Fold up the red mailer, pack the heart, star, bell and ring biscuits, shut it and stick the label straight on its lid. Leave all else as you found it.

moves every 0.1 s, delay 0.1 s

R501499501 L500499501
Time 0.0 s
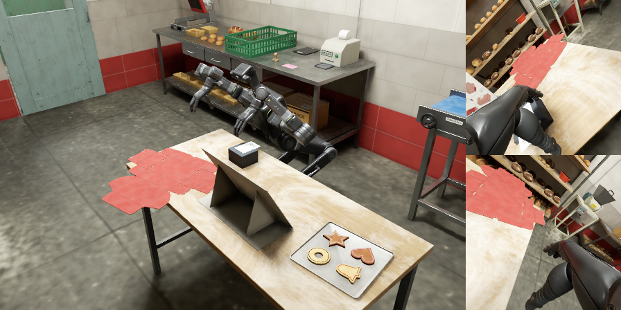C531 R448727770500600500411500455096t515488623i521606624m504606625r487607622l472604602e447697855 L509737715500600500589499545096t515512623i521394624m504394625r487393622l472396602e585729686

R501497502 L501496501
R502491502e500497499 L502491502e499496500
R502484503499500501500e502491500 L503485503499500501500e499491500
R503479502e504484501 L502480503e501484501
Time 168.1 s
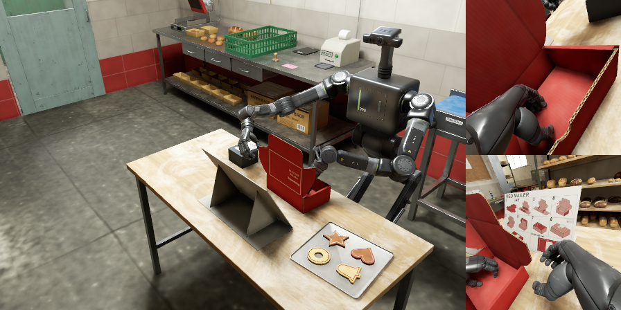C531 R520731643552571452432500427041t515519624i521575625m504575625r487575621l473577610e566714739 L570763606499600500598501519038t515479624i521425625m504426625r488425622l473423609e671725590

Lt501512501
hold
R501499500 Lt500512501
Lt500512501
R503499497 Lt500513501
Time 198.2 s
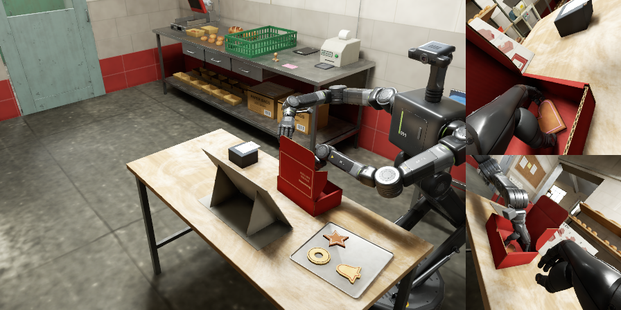C531 R561729660490591459478457412010t515534624i521559625m504559625r488560621l473562610e637697736 L569763614500600500600500494071t515495624i524407626m506409625r490458556l478458550e641713548

hold
Lt502490500i499506500m500504499r500499500
Lt501497500i500502500m500502500
Lt500501500i500499500m500499500r500501500
Lt499501500i500499500m500498500r500501500
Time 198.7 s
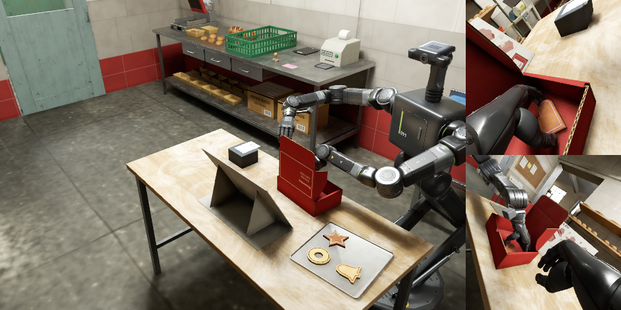C531 R561729660490591459478457412010t515534624i521559625m504559625r488560621l473562610e637697736 L569763614500600500600500494073t515496624i524407625m506409625r490457556l478458550e641713548

Lt499501500i500498500m500498500
Lt500502500i500498500m500497500
Lt500507500i500494500m500495500r500500501l500501501
Lt500510500i500495501m500493500r500502503l501503503
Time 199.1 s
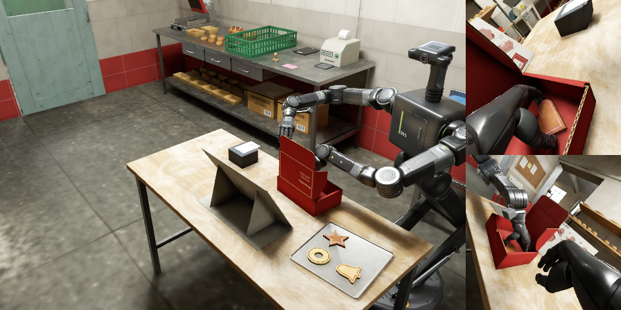C531 R561729660490591459478457412010t515534624i521559625m504559625r488560621l473562610e636697736 L569763614500600500600500494077t515498624i524404625m506407625r490458556l478458550e641713548

Lt500507500i500496500r500501506l500501504
Li499500500l500501503
Li500501500r500500503l501501505
Lr500500502l501501504
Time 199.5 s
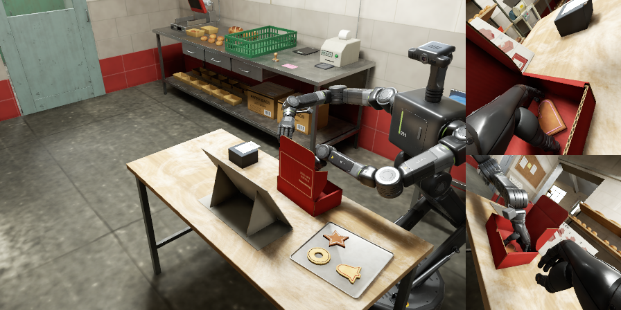C531 R561729660490591459478457412010t515534624i521559625m504559625r488560621l473562610e637697736 L569763614500600500600500494092t515507624i524399626m506400625r490459561l478460554e641713548

Lr500500502l501500504
Lr500500502l500500502
L501496499r500500502
L501485499r500500502e494485497
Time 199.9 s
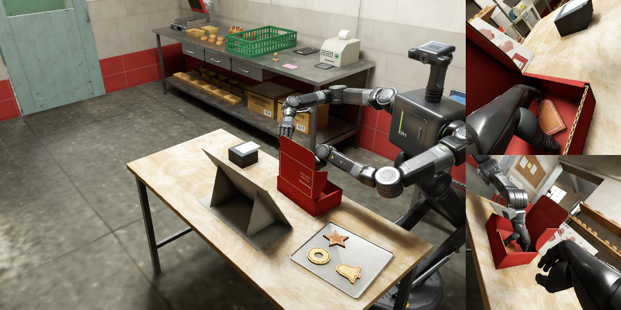C531 R561729660490591459478457412010t515534624i521559625m504559625r488560621l473562610e637697736 L569763614500600500600500494092t515507624i524400626m506400625r490460565l479461559e641713548

L502470498e492475494
L506456496e492472491
L510450494500501500500
L520456487500504500500
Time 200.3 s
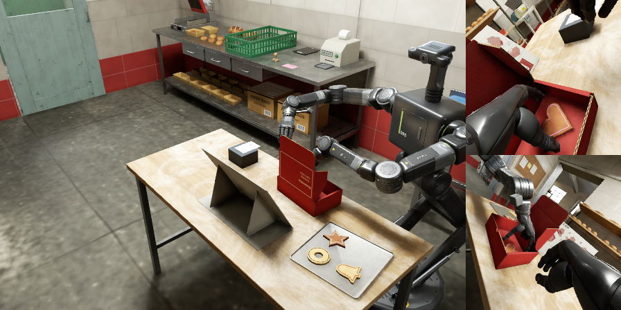C531 R561729660490590459478457412010t515534624i521559625m504559625r488560621l473562610e637697736 L571747613500600500600500494092t515507624i524400626m506400625r490460566l479461559e638703543

L530467481500509500500
L540481474500513500500
L545491471500516499500
L547498467500516499500
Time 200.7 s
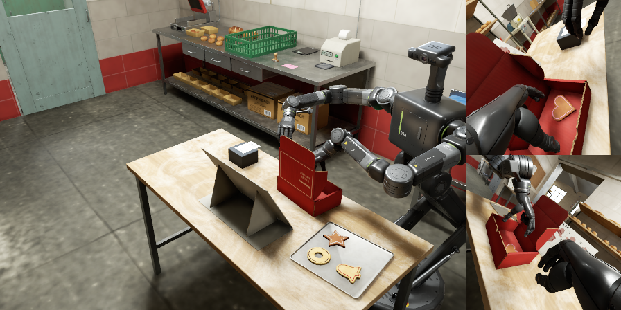C531 R561729660490590459478457412010t515534624i521559625m504559625r488560621l473562610e637697736 L583738605499600500598501481092t515507624i524400626m506400625r490460566l479461559e642701532

L544499465500514499500
L540499460500510499500
L535499455500507499500
L532500452500505499500
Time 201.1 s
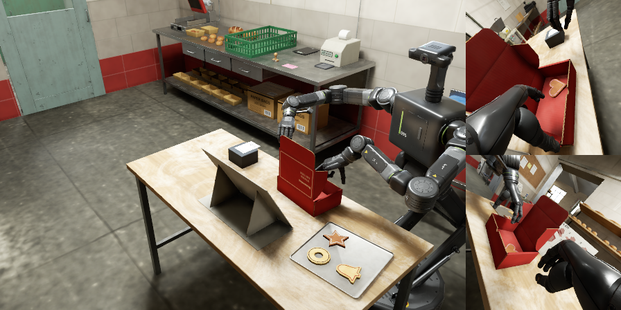C531 R561729660490590459478457412010t515534624i521559625m504559625r488560621l473562610e637697736 L600738591499600500593501464092t515507624i524400626m506400625r490460566l479461559e654702512

L529500451500504500500
L526499450500504500500
L521500448
L508503448500502500500
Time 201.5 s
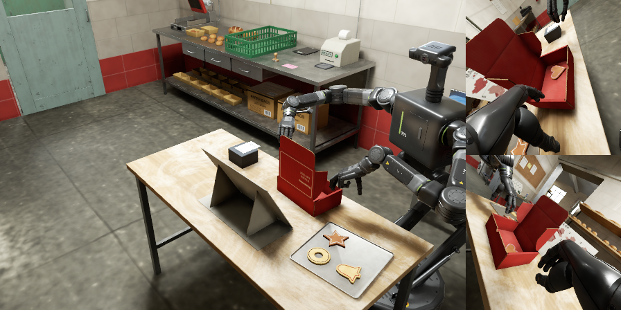C531 R561729660490590459478457412010t515534624i521559625m504559625r488560621l473562610e637697736 L611738571499600500591501459092t515507624i524400626m506400625r490460566l479461559e673701496

L493508448500502500500
L480512450
L472515454500501500500
L469515456500502500500
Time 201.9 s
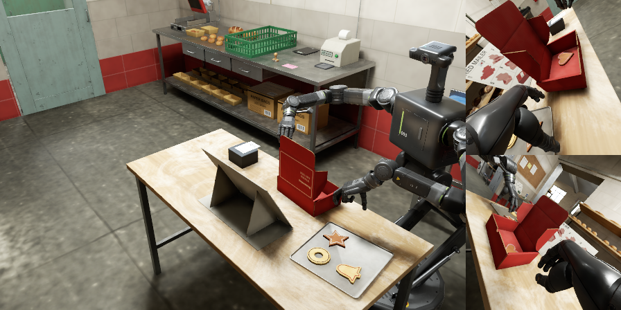C531 R561729660490590459478457412010t515534624i521559625m504559625r488560621l473562610e637697736 L607742550499600500590501457092t515507624i524400626m506400625r490460566l479461559e688699488

L468515456
L469515457500501501500e494501502
L471514460500501501500e492500503
L482508474500501501500e494501503
